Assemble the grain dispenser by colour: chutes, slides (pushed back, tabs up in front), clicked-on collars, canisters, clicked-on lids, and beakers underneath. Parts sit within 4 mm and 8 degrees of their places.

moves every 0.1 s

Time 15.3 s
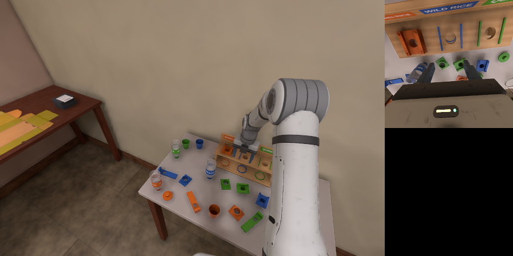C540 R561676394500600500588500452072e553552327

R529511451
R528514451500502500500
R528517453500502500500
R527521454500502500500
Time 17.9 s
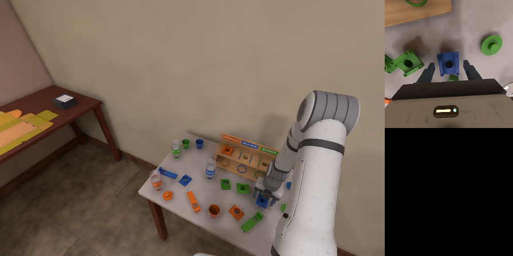C540 R584708356500600500585500447072e573561330

R500500500500500500460
R500500500500500500460
R500500500500500500460
R500500500500500500490
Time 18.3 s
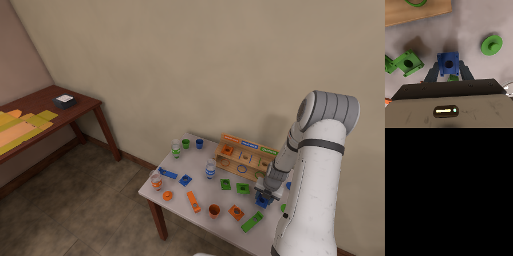C540 R584708356500600500585500447049e573561330

R500496500500500500490
R500490500500500500490
R500480502
R499470505
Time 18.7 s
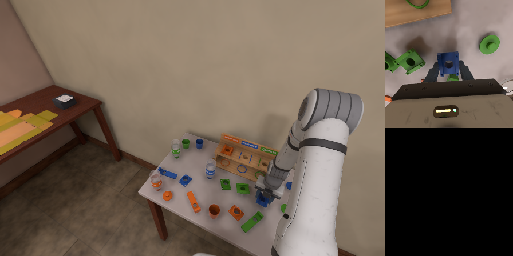C540 R584704356500600500585500447049e572558328

R497461512
R494457522500499500500
R491459532500498500500
R489463539500498500500
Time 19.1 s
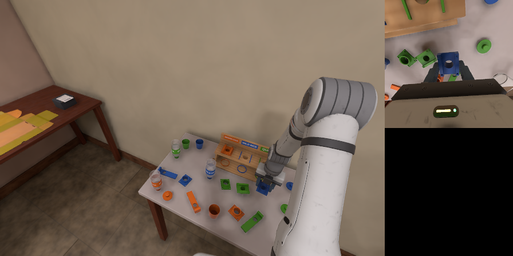C540 R581688364500600500586500448049e566549321

R488468543500498500500
R488473546500497500500
R487477549500497500500
R487482550500497500500
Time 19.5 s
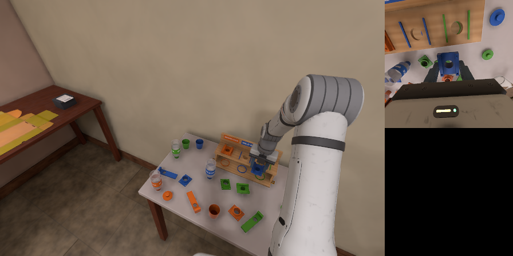C540 R576676383500600499587500451049e560549323

R487487549500497500500
R487492547
R489498540501498501500
R492505529
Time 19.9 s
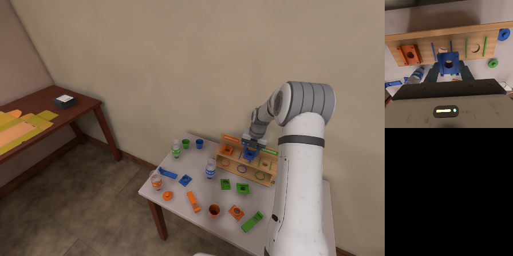C540 R571672401500600499589500454049e557556330

R496508516501499500500
R498507507
R499504502
hold
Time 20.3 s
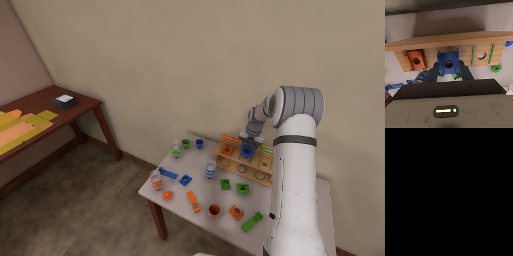C540 R570675406500600500589500455049e557560334

hold
hold
R500503500499500500500
R500507500499500501500
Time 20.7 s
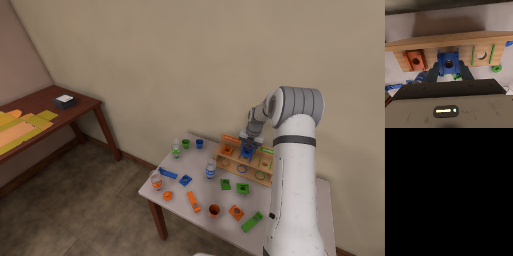C540 R570676406500600499589500455049e557560334

R500510500
R500510500
R500512500
R500515500
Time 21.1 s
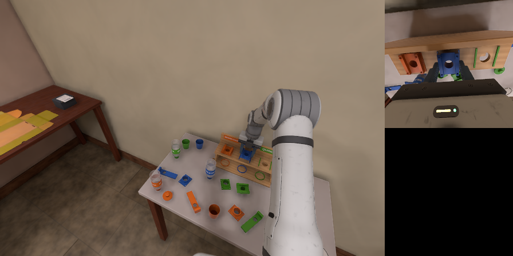C540 R570681406499600499589500455049e557563336

R500515500
R500510499
R500505499
hold
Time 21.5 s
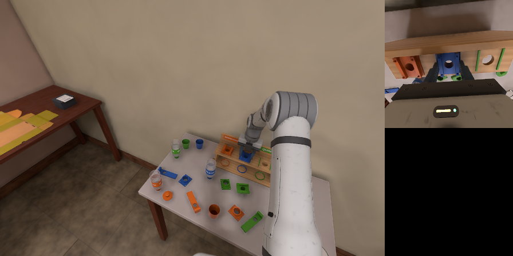C540 R570684406499600499589500455049e558565337

hold
R500501500500500500514
hold
hold
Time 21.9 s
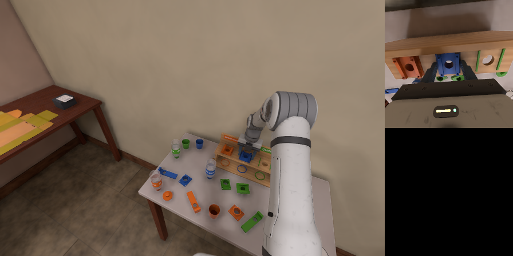C540 R570685406500600499589500455062e558565337

hold
hold
hold
R500492500
R500484500
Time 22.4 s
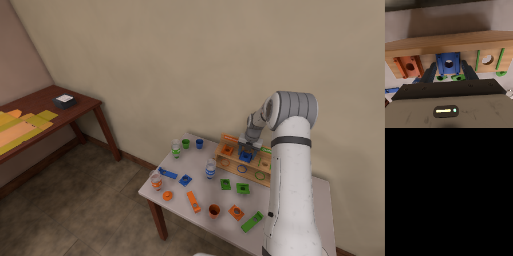C540 R570683406499600499589500455063e558565337

R499479497500503500500
R499481494500506500500
R498485488500511500500
R497489484500516500509
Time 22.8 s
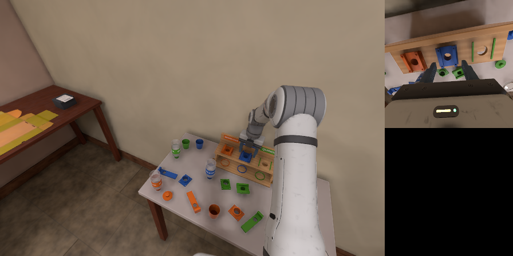C540 R569676402499600500584500446063e557559333

R496494481500520500500
R496497480500521500500
R496500480500520500500
R496501480499520500500
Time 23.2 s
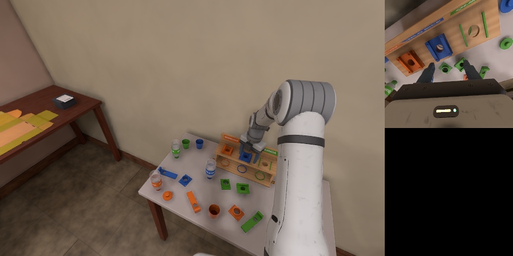C540 R568675395499600500565501424072e556554329

R496503480500521499500
R496505480500521499500
R495506480500520500500
R496507480500520500500
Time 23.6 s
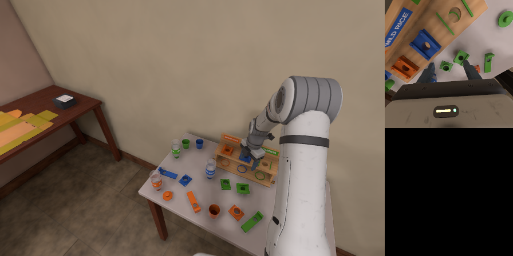C540 R566677387499600500540500409072e555550326

R496509480500520500500
R496511480500521500500
R496514480499521500500
R496517480499520499500
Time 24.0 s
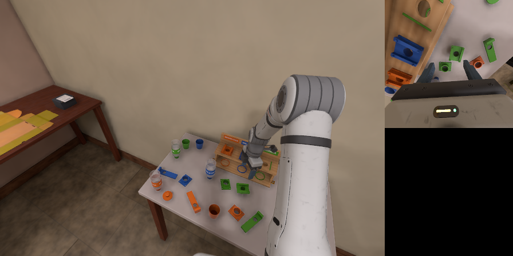C540 R564682379500600500512500401072e555549325

R496523481500519499500
R496527482500518500500
R498528487500513500500
R499524492500507500500
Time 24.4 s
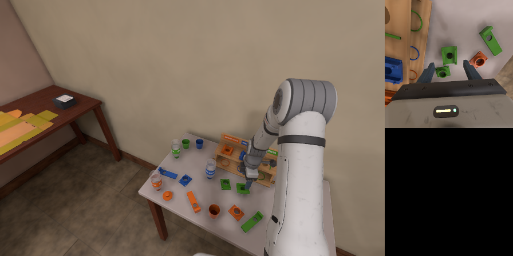C540 R563692373500600500492500400072e556553328

R499516497500503500500
R499509499
R500503500
hold
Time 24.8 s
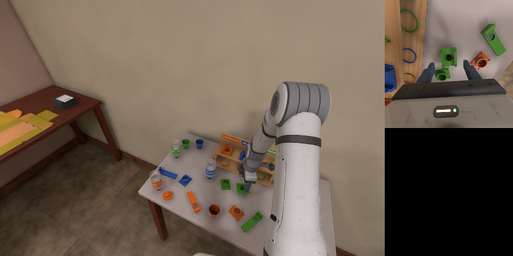C540 R563697372500600500489500401072e556556330

hold
R500506500
R500513500
R500521500
R500524500
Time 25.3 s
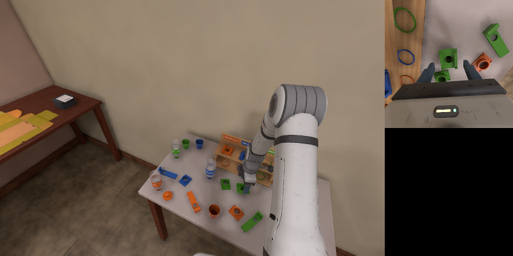C540 R563701372500600500489500401072e557559333

R500521499
R500515499
hold
R500502500
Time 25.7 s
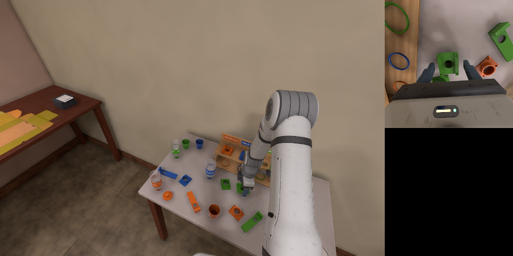C540 R563708372500600500489500401072e557564337

hold
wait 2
R500500500500500500460
R500500500500500500460
R500500500500500500460
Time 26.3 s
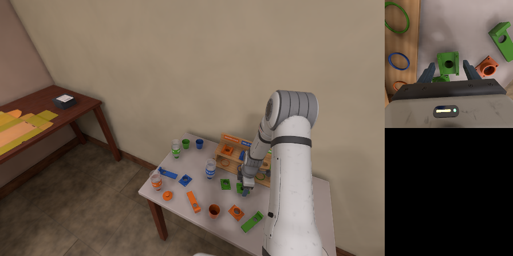C540 R563708372500600500489500401066e557564337

R500499500500500500460
R500499500500500500460
R500500500500500500460
R500500499500500500490
R500500499500500500490
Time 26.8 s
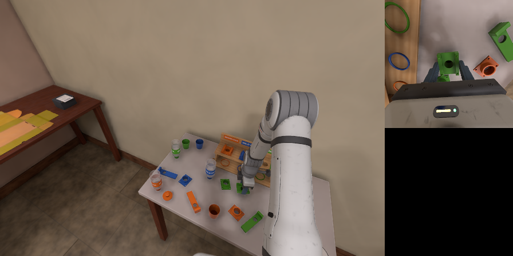C540 R563708372500600500489500401049e557564337

R500496500500500500490
R500489500
R501478501500499500500
R502466501500497500500
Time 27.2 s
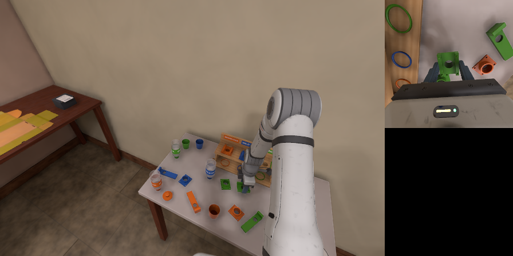C540 R563704372500600500489500401049e557561334

R506456505500493500500
R511451508500487500500
R515455511500483500500
R517463512500481500500
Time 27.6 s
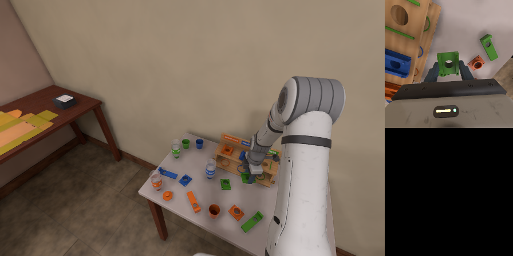C540 R567685375500600500505500400049e557550325

R517472513499480500500
R517478514499479500500
R518483514500480500500
R518486513500480500500
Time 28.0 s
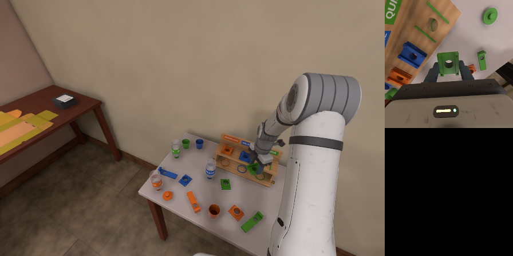C540 R574676380500600499533499406049e559547321

R517488512500480500500
R517490513500480499500
R518492513501480499500
R518494513500480500500
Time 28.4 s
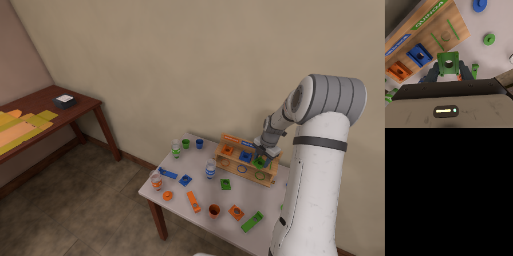C540 R581671385501600500558499419049e562548322

R517497513500480500500
R517499513500480500500
R517501512500480500500
R516503511500481500500
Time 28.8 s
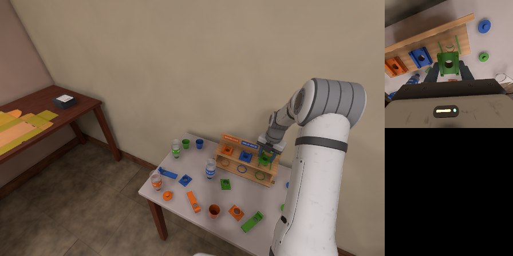C540 R588670391501600500579499438049e565552324

R514507510500484500500
R510509508501488499500
R506509505501492500500
R503507502
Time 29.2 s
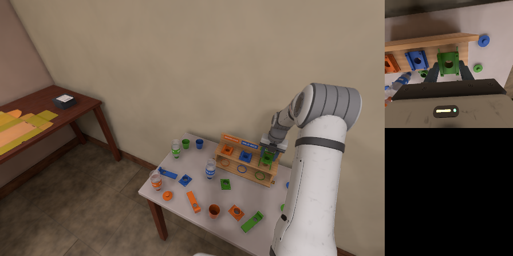C540 R592674394501600500589499454049e568555327

R501505500500499500500
hold
R500500500
hold
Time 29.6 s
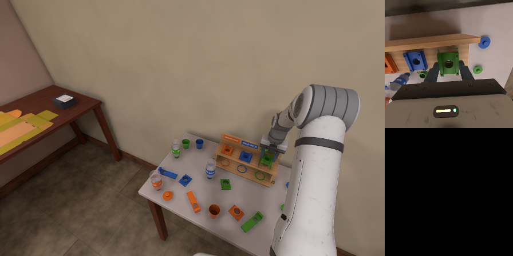C540 R593675394501600501589499455049e568556328

hold
R500504500
R499507500
R500510500
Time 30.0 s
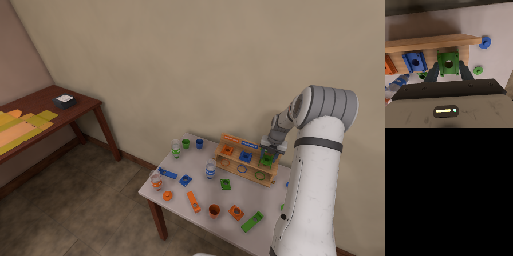C540 R593677394501600500589499455049e569557328

R500510500
R500513499
R500515500
R500514500
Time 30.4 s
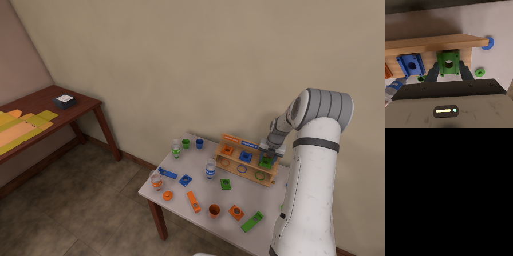C540 R593682394501600500589499455049e569560330

R500510500
R500505500
hold
hold
R500500500500500500514
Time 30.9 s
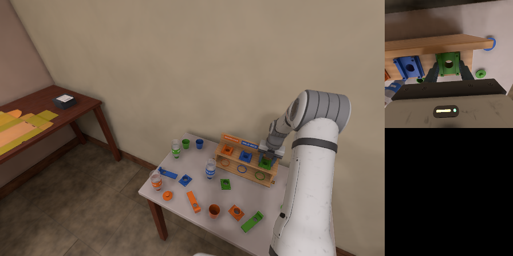C540 R593684394501600500589499455049e570561331

hold
hold
hold
R500500499
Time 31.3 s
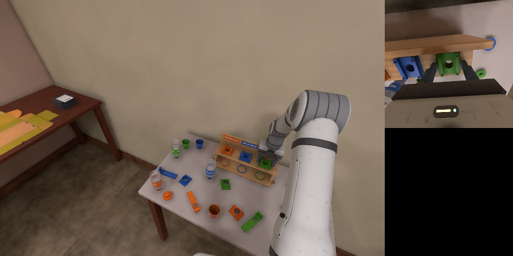C540 R593684394501600500589499455063e570562331

hold
hold
hold
R500493500
R499486500500499500500
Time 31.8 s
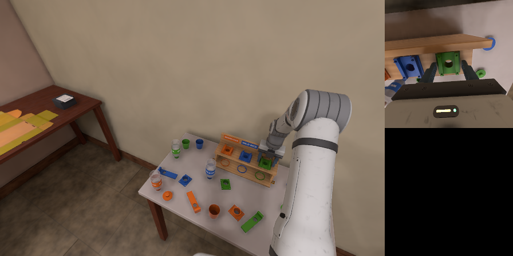C540 R593683394501600500589499455063e570561331

R494481497500498500500
R487481493499496500490
R473484486498493501500
R461490479498489501500
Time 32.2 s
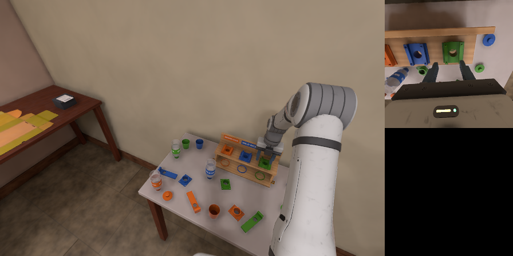C540 R585676390501600499592499461053e566555327

R453496475498487501500
R451499474497486501500
R451502474497486501500
R451504473497486501500
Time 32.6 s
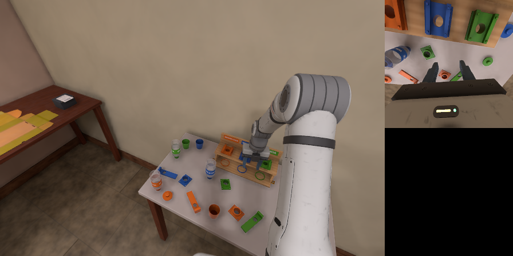C540 R566676380501600496598499480053e556548323

R450506473497487501500
R450507473497487501500
R451509473497486501500
R452510474497486501500
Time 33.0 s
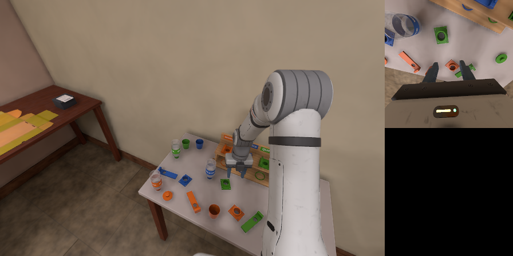C540 R546680369501600492600499500053e545545321

R452511474496486501500
R452512475497487501500
R453513474497487500500
R454515474497487500500
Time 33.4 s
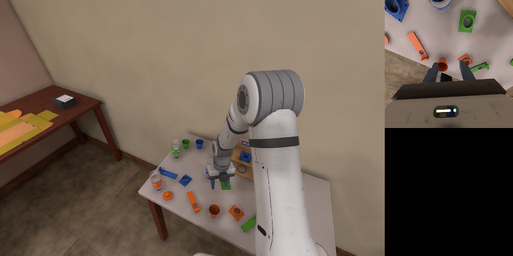C540 R529684360503599488599499516053e533545321

R454518475497487500500
R455520476497487500500
R460523478498488500500
R466524481498490500500
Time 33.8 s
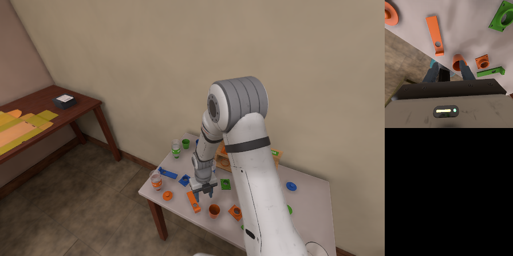C540 R509694349506599485594499535053e520550323

R477522487498494500500
R486518493499496500500
R494513497
R498507499
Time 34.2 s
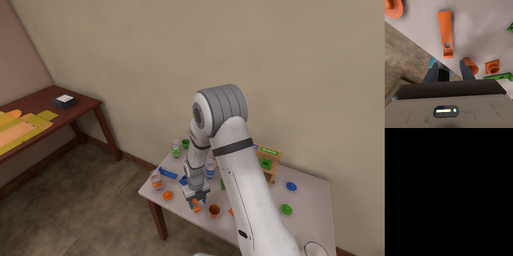C540 R504700346508598484592499540053e512555326

R500503500
hold
hold
hold
R500507500
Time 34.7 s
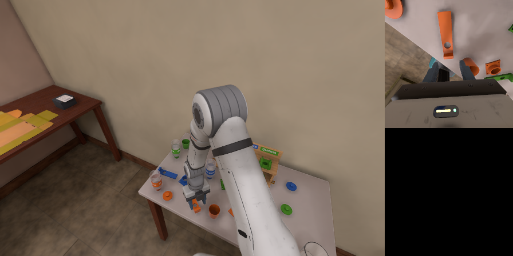C540 R504701346507599484592500540053e512556326

R500516500
R499526500
R500530500
R500526499
